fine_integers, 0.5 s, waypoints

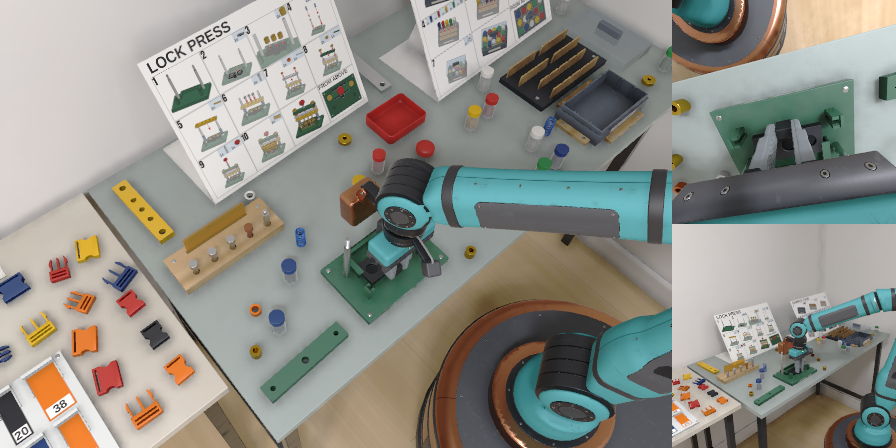R 443 47 39, 0 0 -100, 36 93 0, 21. Camera 304 525 949, 26 -47 -84, -88 -48 0
44332,4702,3919,-5716,-30851,-8,2091

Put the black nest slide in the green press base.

46528,3854,3915,-5731,-30862,0,26
